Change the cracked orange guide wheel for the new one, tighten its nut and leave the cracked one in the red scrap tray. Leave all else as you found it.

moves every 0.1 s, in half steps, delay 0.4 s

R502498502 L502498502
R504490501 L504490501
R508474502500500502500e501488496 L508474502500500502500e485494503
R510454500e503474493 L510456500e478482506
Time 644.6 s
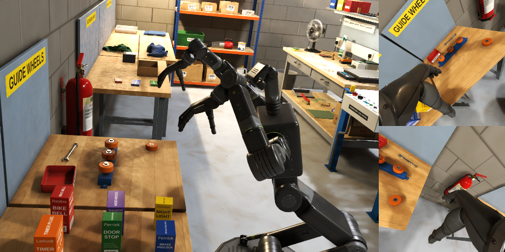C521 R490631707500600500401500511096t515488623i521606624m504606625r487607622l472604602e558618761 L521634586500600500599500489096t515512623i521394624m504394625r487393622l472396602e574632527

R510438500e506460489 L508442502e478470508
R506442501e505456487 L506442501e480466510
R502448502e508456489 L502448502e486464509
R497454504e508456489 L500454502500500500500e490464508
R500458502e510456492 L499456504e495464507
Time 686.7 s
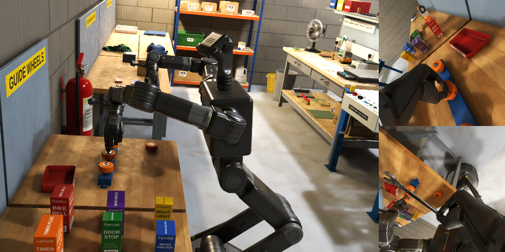C521 R463640717511500401500600500000t515540623i517550625m506545563r490543556l478542551e536619779 L435677616500600500495500600004t514467625i516440625m507455563r490457556l478459551e472606578

L503498499499622502500t500501500m499501507r500501506l500501503
R501498498 L503498499500622500500r500501505l501503504e540500399
L501498498500620500500r500500504l501502503
L501498498502616501500m500500502r500500502l501501503e546516405
L501498498502612501500m500500502r500500502
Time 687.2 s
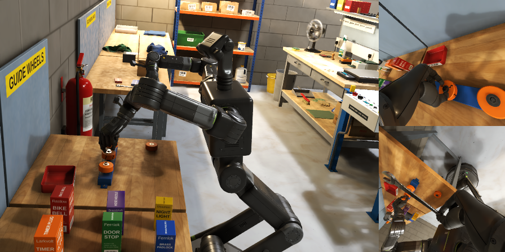C521 R463640717511500401500600500000t515540623i517550625m506545563r490543556l478542551e536619779 L435677616500600500579500562012t515472624i515435625m507456567r490459559l478460555e477599564

L502498496502598501500m500500502e537504446
L501498498500582500500m500500502l500499501
L499498497500572500500m500499502r500500501
L498498499502570501500
L499498497502568501500e499558471
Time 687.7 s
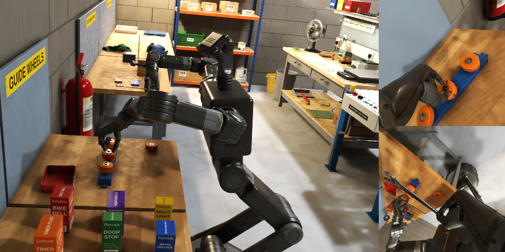C521 R463640717511500401500600500000t515540623i517550625m506545563r490543556l478542551e536619779 L435677616500600500595500469011t515472624i515435625m506457572r490459565l479461559e488601541

L499498497502568501500e492588473
L502500496500570500500e486602483
L501498498500582500500e478610501
Rt504530485 L502500496499596502500
L501500498499608502500
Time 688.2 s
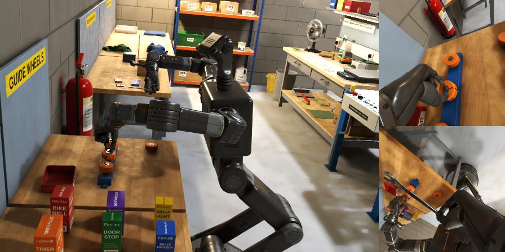C521 R463640717511500401500600500000t515540623i517550625m506545563r490543556l478542551e535620779 L435676617500600500560500420012t515472624i515435625m506456574r490459566l479461560e491606534

L501498498499616502500
L502498501500620500500
L503498499500622500500e443504604
L503498499500622500500e452488610
L503498497499622502500
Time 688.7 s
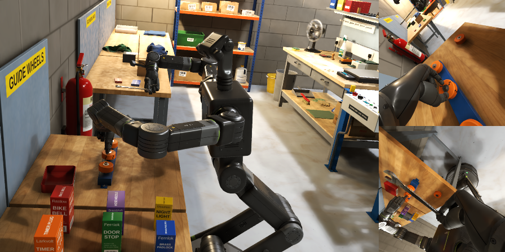C521 R463640717511500401500600500000t516539623i517550625m506545563r490543556l478542551e535619779 L435677616500600500488500401012t515472624i515435625m506456574r490459566l479461560e485628537

L503498499497622501500e468476613
L501498498497622503500e476454605
L499496497497624503500e487436595
L500496496497622503500e498432575
L502496496497598503500e501446553
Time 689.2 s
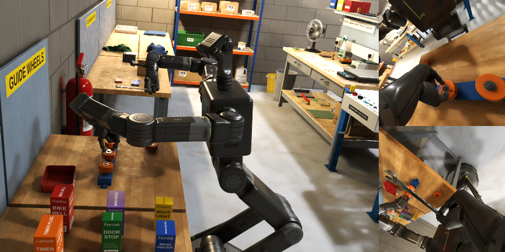C521 R462640717511500401500600500000t516539623i517550625m506545563r490543556l478542551e536619779 L435677617500600502409501458012t515472624i515435625m506456574r490459566l479461560e472630560

L502498496497554501500
hold
L500498496
hold
hold
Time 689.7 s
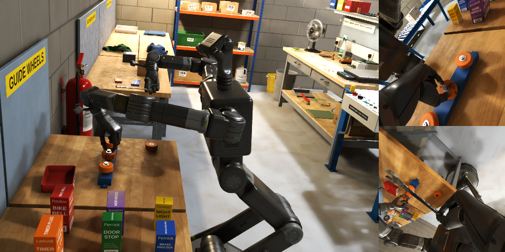C521 R463640717511500401500600500000t516539623i517550625m506545563r490543556l478542551e536619779 L435676617500600500412500547012t515472624i515435625m506456574r490459566l479461560e469617580

hold
hold
L503498497
hold
L503498497502500501500
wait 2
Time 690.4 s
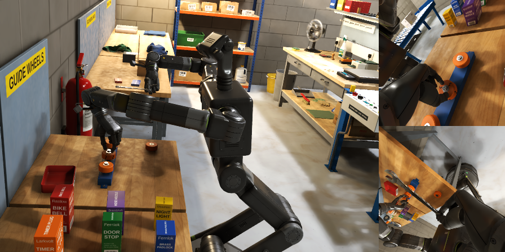C521 R463640717511500401500600500000t516539623i517550625m506545563r490543556l478542551e536619779 L435676616500600500413500550012t515472624i515435625m506456574r490459566l479461560e469616581

Lt500497500i500502500
L500500500500498500500t500495500i500504500
hold
Lt500496500i500504500
L503500499500498500500t500496500i500504500
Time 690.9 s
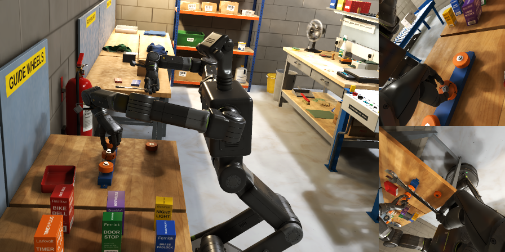C521 R463640717511500401500600500000t516539623i517550625m506545563r490543556l478542551e535619779 L435676616500600500413500550012t515472624i515435625m506456574r490459566l479461560e469616580

Lt500496500i500504500
Lt500496500i500504500
L501500498500492500500t500498499i500503499
L501500498500454500500t501493498i501507498m500500498r500500498l500500498e499508493
L501500498500412500500t501489496i502511496m500500497r500500497l501500497
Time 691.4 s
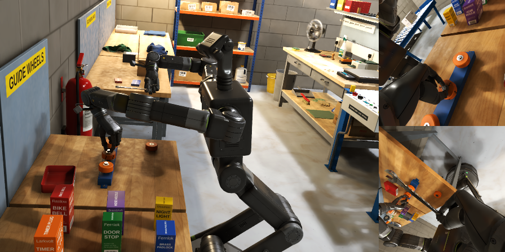C521 R463640717511500401500600500000t516539623i517550625m506545563r490543556l478542551e535619779 L435677616500600500413500549003t515466624i516440625m506456574r490459566l479461560e469617581

L502500496500386500500e504512445
L502500496502380501500t502489497i502512496m500500497r500500497l501499497
L503500499502378501500m500500497r500500497e519496406
L503500499502378501500m500500497l500500498
L501500498502380501500m500500497r500500497l500500498e538482394
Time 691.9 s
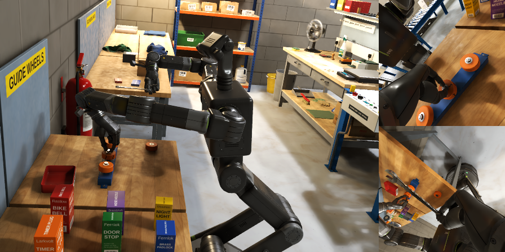C521 R463640717511500401500600500000t516539623i517550625m506545563r490543556l478542551e535619779 L435677616500600500401500513001t514464624i516441625m506456572r490459564l479461557e469618578

L501500498502378501500
L501500498502378501500m500500497r500499497l500499498e557464400
L501500498502378501500
L501500498502384501500e554436441
Re502504501 L501500498502390501500m500500497r499499498l500499498
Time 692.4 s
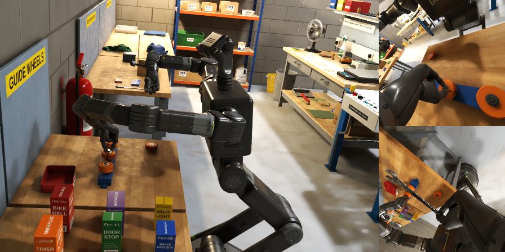C521 R463640717511500401500600500000t516539623i517550625m506545563r490543556l478542551e535619779 L435677616500600499437499423001t515464624i516441625m506456568r490460560l479460554e475617556

L501498498502410501500
L503500499502434501500
L501500498500454500500e515422540
L501500498500460500500
L501500498499458502500
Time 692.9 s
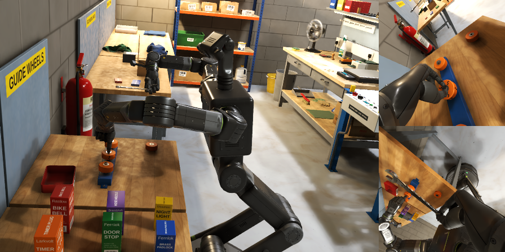C521 R463640717511500401500600500000t516539623i517550625m506545563r490543556l478542551e536619779 L435677616500600500529500404001t515465624i516442625m507456565r490458557l478459552e488604539

L501500498499458502500e511430568
L501500498500462500500e508456547
Rt502529485i506470483 L501500498501468498500e504478526
L501500498501470498500e503486519
L501500498500470500500e500490515
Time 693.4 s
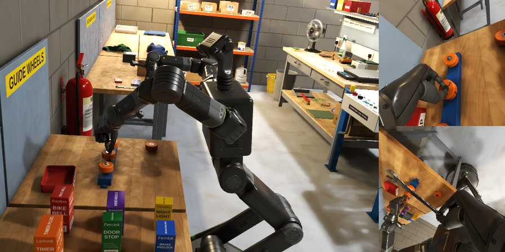C521 R463640717511500401500600500000t516539623i517550625m506545563r490543556l478542551e535620779 L435677616500600500564500423001t515465624i516442625m507456563r490458556l478458551e492585549

L501500498500468500500
L501500498500468500500e493516486
L501500498500468500500t503488496i501510497m500499499r500499499e491526476
L501500498500466500500e487530479
L501500498500440500500
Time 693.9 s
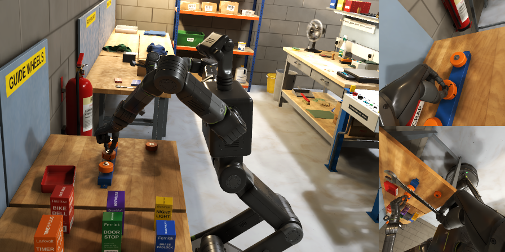C521 R463640717511500401500600500000t516539623i517550625m506545563r490543556l478542551e535620779 L435677616500600500582500443001t514465624i516442625m507456563r490458556l478458551e493578556

L499500497500410500500e467532516
L500500500500388500500e454536539
L501500498500380500500
L500500500500378500500e448538573
L500500500500378500500e441572559
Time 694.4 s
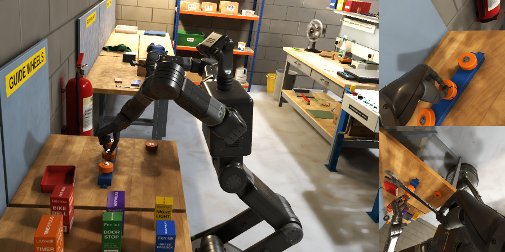C521 R463640716511500401500600500000t516539623i517550625m506545563r490543556l478542551e535620779 L435677616500600500597500477001t515464624i516441626m507455562r490457556l478458551e491583553

L501500498500376500500e445580557
L502502496499378497500
L501500498499378497500e473534578
L503500499501382498500
L503500499501414498500e487520549
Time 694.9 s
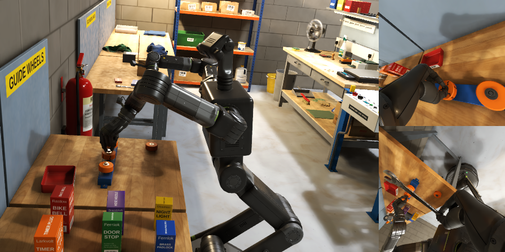C521 R463640717511500401500600500000t516539623i517550625m506545563r490543556l478542551e535620779 L435677617499600501572500570002t514465624i516442625m507455562r490457556l478458551e480593565

L503500499501458498500
hold
Lt505488496
hold
Lt502493498i501506498
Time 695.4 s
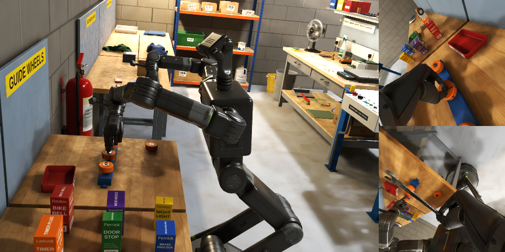C521 R463640717511500401500600500000t516539623i517550625m506545563r490543556l478542551e535620779 L435677616499600500493500600002t514465624i516442625m507455562r490457556l478458551e473603579

L501498498t499499500i500501500
L501496498t498501500i500499500
Lt499502500i500499500
L501494498500516500500t500502500i500498500
L502496496500558500500t500503500i500498500
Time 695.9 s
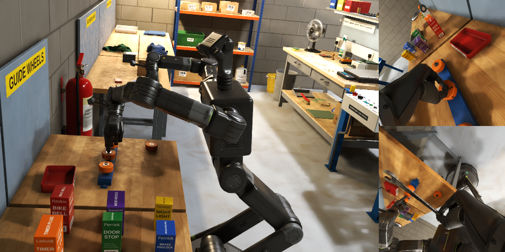C521 R463640717511500401500600500000t516539623i517550625m506545563r490543556l478542551e535620779 L435677616500600500491500600002t516465624i516441626m507455562r490457556l478458551e473603580

L503496497500598500500t500505500i499495500m500501503r500501502l500501502
L503496497500618500500m500500504r500501503l500501503e523466438
L503496499500620500500t501503500m500501508r500502507l501503504
L503498499500620500500m500500505r500500505l501502505e532476418
L503498499500622500500r500501503l500500504
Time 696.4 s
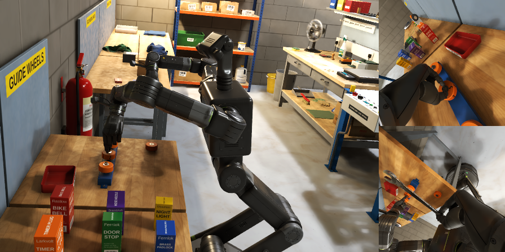C521 R462640717511500401500600500000t516539623i517550625m506545563r490543556l478542551e535620779 L435676616500600500515500599007t514468624i516438626m507455562r490457556l478458551e473601578

L501498498500622500500m500500502r500500502l500500503e541500398
L501498498502618501500r500500502
L502498496502616501500m499500502r500500502l501500502e545516408
L502498496502608501500m499500502r500500502
L501498498500592500500m500500502r500500502l501500501e531500455
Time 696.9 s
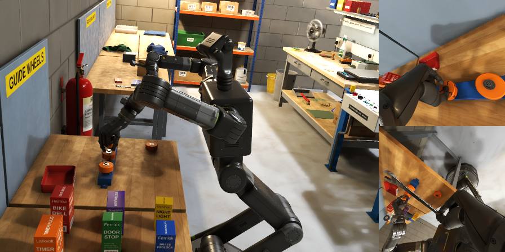C521 R463640717511500401500600500000t516539623i517550625m506545563r490543556l478542551e535620779 L435676616500600500592500539012t515472624i515434626m507456570r490459562l478461557e480595560

L501498498500578500500m500500502
L499498497502568501500m500500502
L499498497502568501500
L499498497502568501500e495572467
L499498497500570500500e490600467
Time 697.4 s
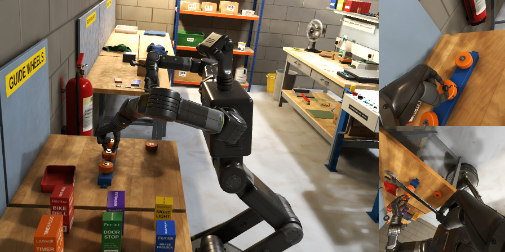C521 R463640717511500401500600500000t516539623i517550625m506545563r490543556l478542551e535620779 L435676616500600499588499453012t515472624i515434626m506456572r490459565l479461559e490598540

L502500496500572500500e482614481
L501498498500584500500e474612504
L501500498500596500500
L501498498500610500500
L501498498501618503500
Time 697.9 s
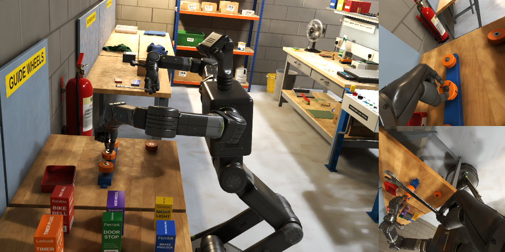C521 R463640717511500401500600500000t516539623i517550625m506545563r490543556l478542551e535620779 L435676616500600500548500412012t515472624i515434626m506456574r490459566l479461559e490610533

L503498499501620503500
L503500499499622502500e445500605
L503498499497622501500e449482615
L501498498497622501500
L501496498497622501500e471472610
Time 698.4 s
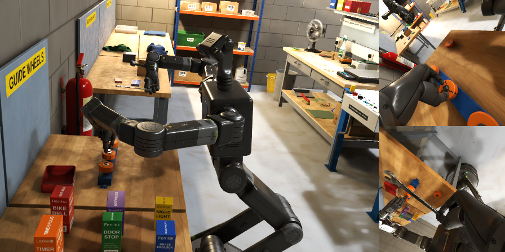C521 R462640717511500401500600500000t516539623i517550625m506545563r490543556l478542551e535620779 L435676616500600500465500406012t515472624i515434626m506456574r490459566l479461559e481629541

L503498497497622501500e479452602
L502496496497622503500e489434589
L500496496497620503500e498434574
L500496496497590501500
L502498496497546501500e502474525
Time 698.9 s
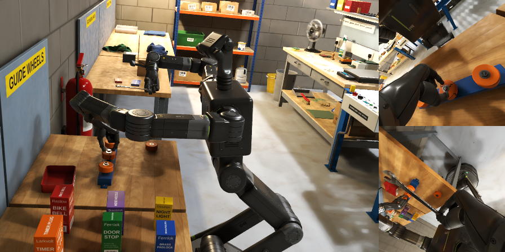C521 R462640717511500401500600500000t516539623i517550625m506545563r490543556l478542551e535620779 L435676617501600502402501481012t515472624i515434626m506456574r490459566l479461559e470628567

L502500496499512502500
hold
hold
Lt500496500i501506500
L501500498500498500500t500495500i501507500
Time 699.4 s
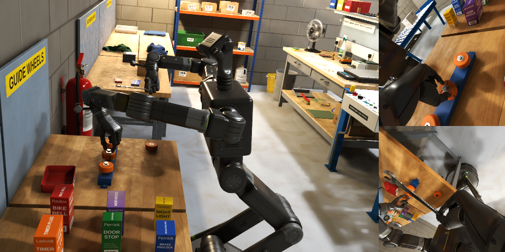C521 R463640717511500401500600500000t516539623i517550625m506545563r490543556l478542551e535620779 L435676616500600500413500550012t515472624i515434626m506456574r490459566l479461559e469616581

Lt500495500i501507500
Lt500495500i501507500
L503500499502498501500t500496500i500502499
L503500499502496501500t500496500
Lt500498499i501507498
L501500498500492500500t500494498i501512497m500500498r500500499l500500499
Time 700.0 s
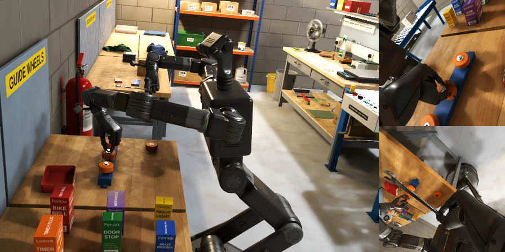C521 R463640717511500401500600500000t516539623i517550625m506545563r490543556l478542551e535620779 L435677616500600500413500549005t515468624i516440626m506456574r490459566l479461559e469616581

L501498498500456500500t501490496i503516495m500500497r500500497l500500497
L500500500500412500500t501489496i503516495m500500497e503516469
L500500500500386500500m500500497r500500497
L500500500502378501500m500500497r500500497l501499498e509506425
L501500498502376501500m500500497l501499498
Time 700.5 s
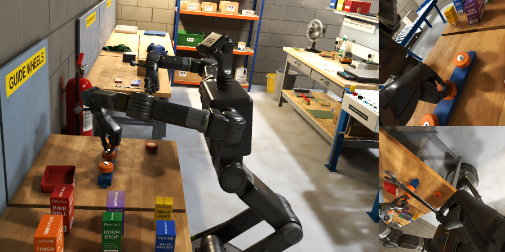C521 R463640717511500401500600500000t516539623i517550625m506545563r490543556l478542551e535620779 L435677616500600500411500546002t515465624i516441626m506456574r490459565l479461559e469616581

L499500497502378501500t503489497m500500497r500500497l501499498e531490394
L498500499503376499500m500500497l500500498
L498500499503378499500i501514495m500500497r500499497l500500498
L499500497502376501500
L499500497502378501500m500500497r500499498l500499498
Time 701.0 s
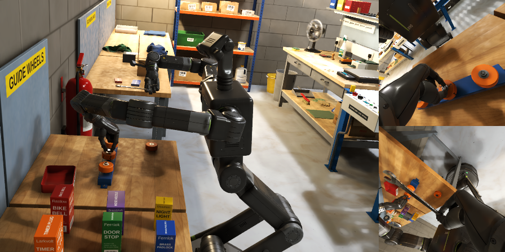C521 R463640717511500401500600500000t516539623i517550625m506545563r490543556l478542551e535620779 L435677616499600499407499463001t514465624i517442626m506456569r490459561l479460555e471618566

L499500497502384501500e554448436
L499500497502390501500
L499500497501400503500m500499499r499499499l500499499e539398502
L501500498501408503500
L503500499502418501500e526346599
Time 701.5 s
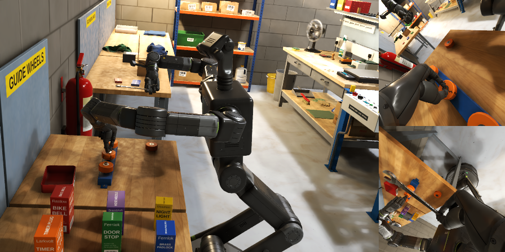C521 R463640717511500401500600500000t516539623i517550625m506545563r490543556l478542551e535620779 L435677617500600499483499401001t516465624i516443626m506456565r490459558l479460553e483614542

L502500496500432500500e521374607
L501498494500450500500e515424576
L502500496501464498500e506470536
L500500496503468499500e501486518
L502500496500468500500
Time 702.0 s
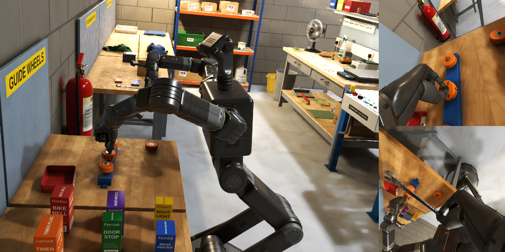C521 R463640717511500401500600500000t516539623i517550625m506545563r490543556l478542551e535620779 L435677617500600500561500420002t515466624i516443626m506455563r490458556l478458551e492588546

L502500496500468500500e494514489
L501500498500468500500e490526478
L501500498500466500500e488528477
L502500496500442500500
L501500498500412500500e469530517
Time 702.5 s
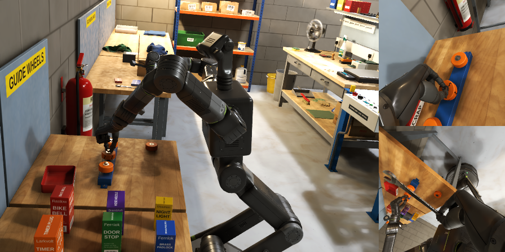C521 R463640717511500401500600500000t516539623i517550625m506545563r490543556l478542551e535620779 L435677617500600501584500445002t516466624i516443626m506455563r490458556l478458551e494578556

L501500498500390500500e455536537
L501500498500382500500
L501500498501378498500e448538573
L500500500501380498500e442570558
L503500499501378498500e444582554
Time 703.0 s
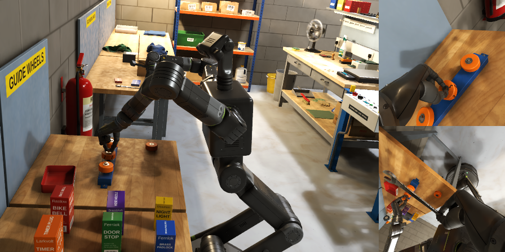C521 R463640717511500401500600500000t516539623i517550625m506545563r490543556l478542551e535620779 L435677616500600501599500485002t516466624i516443626m506455563r490458556l478458551e490584554

L503500497501378498500
L503500499499378497500e471534581
L502500501499380497500i502511496r500499499
L502500501501412498500e488518552
L503500499501456498500
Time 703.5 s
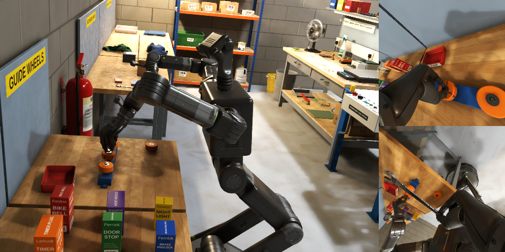C521 R463640717511500401500600500000t516539623i517550625m506545563r490543556l478542551e535620779 L435677616499600501566500575002t515466624i516444626m506455563r490458556l478458551e477596567

hold
hold
L502500501502500501500
hold
hold
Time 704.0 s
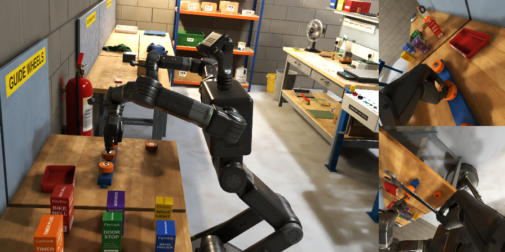C521 R462640717511500401500600500000t516539623i517550625m506545563r490543556l478542551e535620779 L435677616500600500491500600002t514466624i516443626m506455563r490457556l478458551e473602580

L501498498500500500500t502492498i501509498
L501496498t500498500i500502500
Lt500501500i500499500
L503494499500506500500t500502500i500499499
L501496498500544500500i500498499
L501496498502588501500t501503500
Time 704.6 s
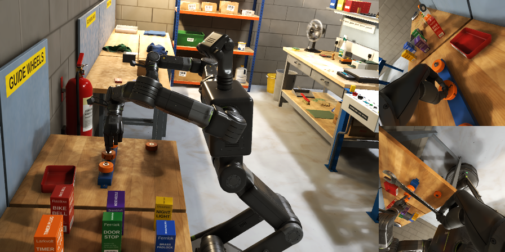C521 R463640717511500401500600500000t516539623i517550625m506545563r490543556l478542551e535620779 L435677616500600500491500600002t515465624i516442626m506455563r490457556l478458551e473602580

L503496497502614501500t500506500i499492500m500500502r500501502l500501501e521466442
L503496497499620502500t500505500i499493500m500502506r501504503l501502505
L503496499499620502500t500503500i499496500m500501504r500501505l500501503
L501498498500620500500m500501507r500501504l501502506e534486408
L501498498502622501500m500500505r500500507
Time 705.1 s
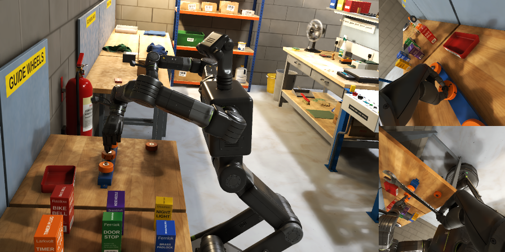C521 R462640717511500401500600500000t516539623i517550625m506545563r490543556l478542551e535620779 L434676616500600500518500598006t515468624i516439626m506455563r490457556l478458551e474600577

L503498497502620501500m500500505e542510398
L503498497501616503500l500500502
L502498496499610502500m500500502e541516422
L501500498500598500500l500500501e533504449
L499498497500582500500
